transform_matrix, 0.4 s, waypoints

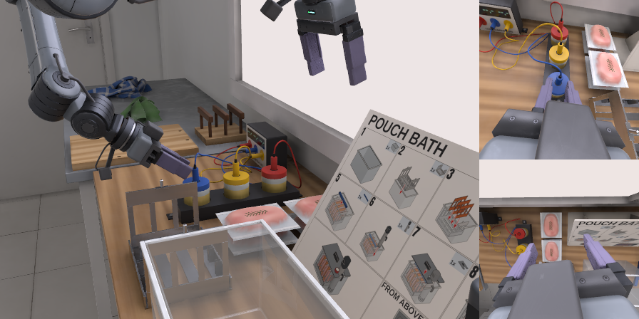R 305 -235 1128, 28 0 -96, 0 -100 0, 94. L 125 19 908, 77 -20 -61, -27 -96 -2, 28. Base. Camera -232 -859 1274, 46 82 -35, 87 -50 -2
right matrix: 0.961 0.001 0.277 0.305 0.001 -1.000 0.001 -0.235 0.277 0.000 -0.961 1.128; gripper: 0.094
left matrix: 0.580 -0.268 0.769 0.125 -0.177 -0.963 -0.203 0.019 0.795 -0.018 -0.606 0.908; gripper: 0.028
base: 0.000 0.000 0.000

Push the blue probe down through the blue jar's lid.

left matrix: 0.588 -0.269 0.763 0.084 -0.169 -0.963 -0.209 0.029 0.791 -0.007 -0.612 0.960
